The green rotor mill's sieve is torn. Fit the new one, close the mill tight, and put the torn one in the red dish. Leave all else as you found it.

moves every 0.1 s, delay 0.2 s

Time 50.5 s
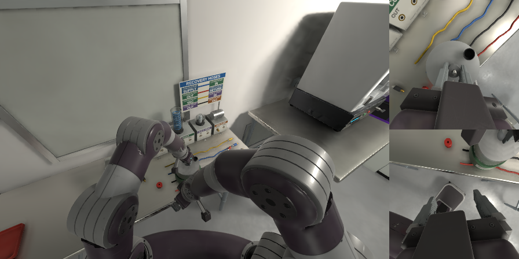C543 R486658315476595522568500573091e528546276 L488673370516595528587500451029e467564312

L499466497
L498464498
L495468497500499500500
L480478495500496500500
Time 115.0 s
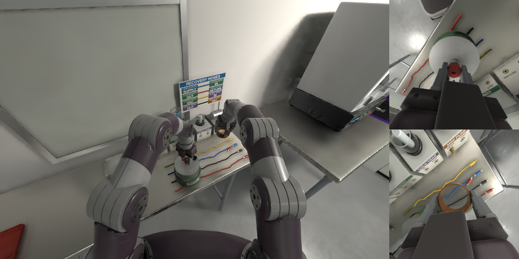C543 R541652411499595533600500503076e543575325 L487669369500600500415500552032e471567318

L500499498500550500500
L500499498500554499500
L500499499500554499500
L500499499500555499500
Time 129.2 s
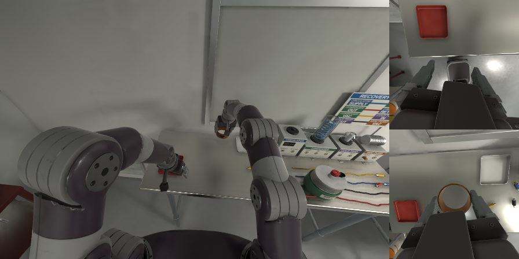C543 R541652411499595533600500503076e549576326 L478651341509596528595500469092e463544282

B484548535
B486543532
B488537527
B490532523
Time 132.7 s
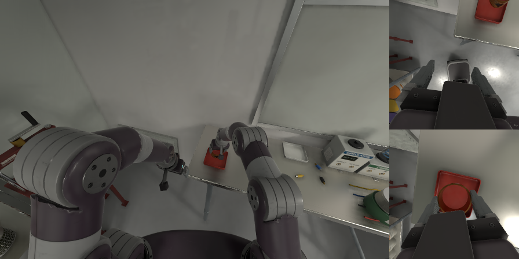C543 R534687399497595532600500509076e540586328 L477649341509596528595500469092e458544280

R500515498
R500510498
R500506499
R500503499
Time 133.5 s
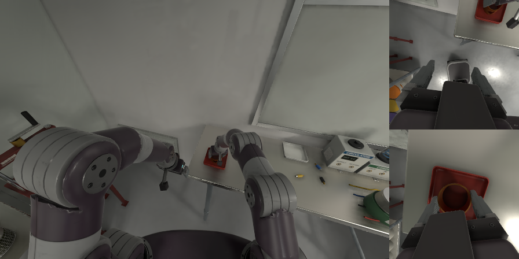C543 R534698399497594533600500509076e540594331 L477650341509596528595500469092e458544280

hold
hold
R500499499
R500494499
R500485499
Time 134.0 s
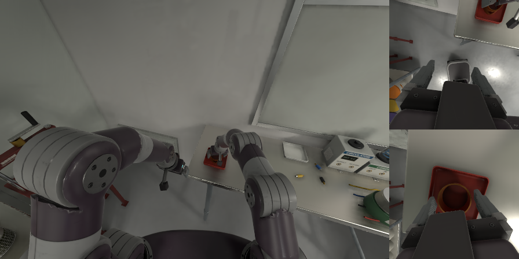C543 R534698399497595532600500509092e540594331 L477650341509596528595500469092e458544280

R500474498
R500464496
R501457492
R501455485
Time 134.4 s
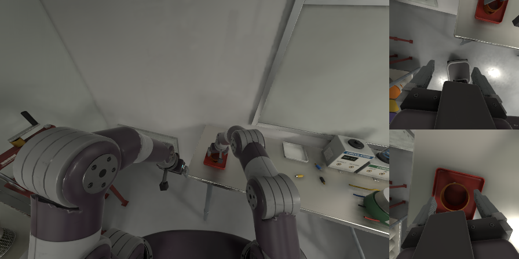C543 R534690398497594533600500509092e540589329 L477650341509596528595500469092e458544279

R502457481
R502459479
R502465480
R501474485
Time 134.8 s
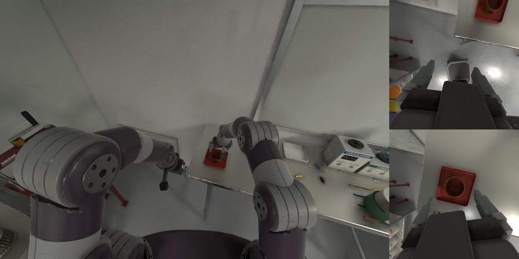C543 R535671392497594533600500509092e540574321 L477650341509596528595500469092e458544280

R501483490
R500490494
R500495497
R500498498
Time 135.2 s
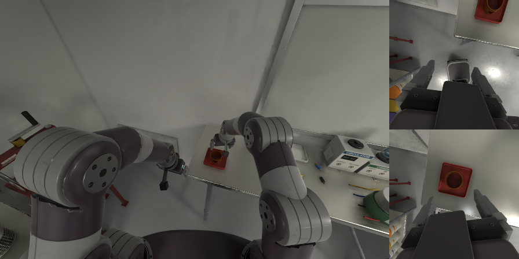C543 R535661387497594533600500509092e541564313 L477650341509596528595500469092e458544280

hold
hold
hold
hold
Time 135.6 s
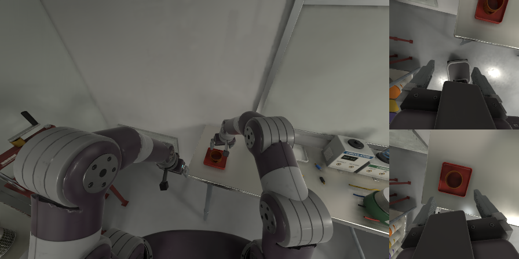C543 R535661387497595533600500509092e541564312 L477650341509596528595500469092e458544280

hold
hold
hold
hold
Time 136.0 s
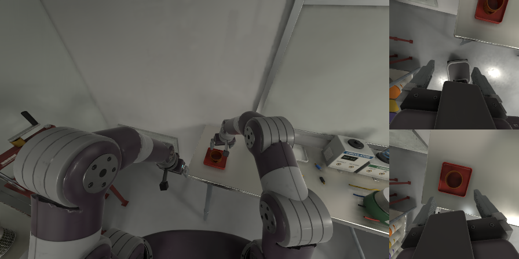C543 R535661387497595532600500509092e541564313 L477650341509596528595500469092e458544280

done
